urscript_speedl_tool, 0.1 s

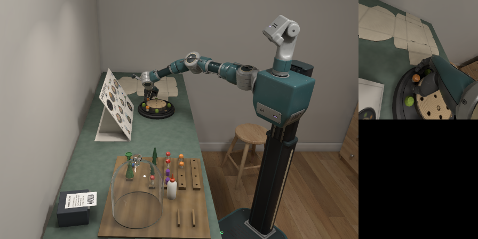R -156 907 1885, -16 98 9, 38 -2 92, 40, tips 15 19 124, 24 74 126, 7 75 125, -10 41 64, -21 39 59. Base. Camera 965, 3 49 87, 100 -6 0

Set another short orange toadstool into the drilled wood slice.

speedl(in_tool([-0.060, -0.077, -0.099, 0.04, -0.04, -0.19]), a=5)
rq_move(148)
set_thumb([0.000, 0.000, 0.000])
set_index([0.000, 0.000, 0.000])
set_middle([0.000, 0.000, 0.000])
set_ring([0.000, -0.001, 0.011])
set_little([0.000, 0.000, 0.000])
set_base([0.000, 0.000, 0.00])
